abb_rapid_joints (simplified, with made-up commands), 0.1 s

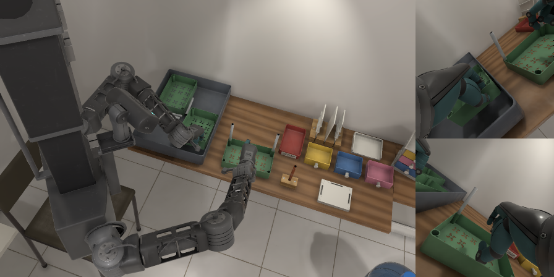R joints 97 12 -123 69 75 3 32, 689 98 83, 31 38 -87, 51 70 49, 28, tips 16 17 107, 16 77 108, 7 43 74, -10 40 66. L joints 93 51 -104 123 44 -95 112, 514 233 76, 10 7 -99, -78 -62 -12, 0, tips 15 -42 124, 20 -54 125, 4 -52 125, -13 -50 121. Torso joints 208. Base. Camera 61 -747 1500, 28 55 -79, 92 -38 6
T_ROB_R: MoveAbsJ [97.2,11.9,-122.5,69.4,75.3,2.7,31.8], v10, fine, tool0;
T_ROB_R: g_MoveTo 28.2;
T_ROB_R: Set_thumb [15.9,17.0,106.7];
T_ROB_R: Set_index [16.2,77.2,107.6];
T_ROB_R: Set_middle [6.5,43.2,73.7];
T_ROB_R: Set_ring [-10.1,39.9,66.0];
T_ROB_L: MoveAbsJ [93.3,51.5,-104.4,122.7,44.2,-95.0,112.3], v10, fine, tool0;
T_ROB_L: g_MoveTo 0.0;
T_ROB_L: Set_thumb [15.4,-41.7,123.6];
T_ROB_L: Set_index [20.4,-54.1,125.3];
T_ROB_L: Set_middle [3.8,-51.9,124.7];
T_ROB_L: Set_ring [-12.6,-50.4,120.7];
Set_torso [208.2];
Set_base [0.0,0.0,0.0];

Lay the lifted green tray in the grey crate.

T_ROB_R: MoveAbsJ [97.2,11.9,-122.4,69.4,75.3,2.6,31.8], v10, fine, tool0;
T_ROB_R: g_MoveTo 28.0;
T_ROB_R: Set_thumb [15.2,16.5,106.6];
T_ROB_R: Set_index [16.2,77.3,107.6];
T_ROB_R: Set_middle [6.5,43.2,73.8];
T_ROB_R: Set_ring [-10.1,39.9,65.5];
T_ROB_L: MoveAbsJ [93.2,52.6,-104.3,121.7,44.0,-94.0,111.0], v80, fine, tool0;
T_ROB_L: Set_thumb [16.5,-78.6,101.6];
T_ROB_L: Set_index [19.1,-26.9,110.0];
T_ROB_L: Set_middle [4.9,-41.0,117.7];
T_ROB_L: Set_ring [-11.3,-46.7,119.1];
Set_base [0.0,-0.1,0.0];
